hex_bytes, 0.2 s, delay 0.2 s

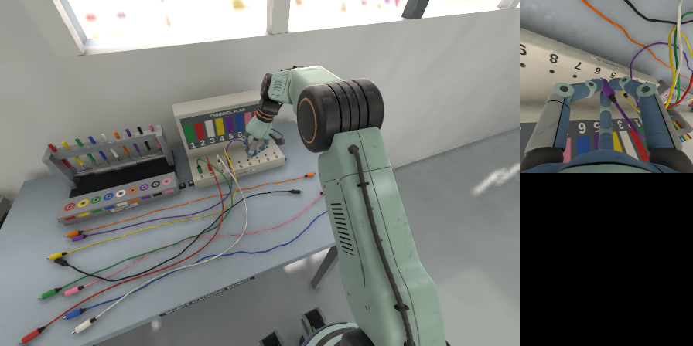R -33 522 594, -32 95 -8, -90 -33 -29, 10, tips 0 -13 144, 12 6 145, -12 5 145. Base. Camera 631, 0 73 69, 100 0 0

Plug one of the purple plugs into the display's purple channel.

76385287D7797FB820FFF800800800800800800800800800800800800
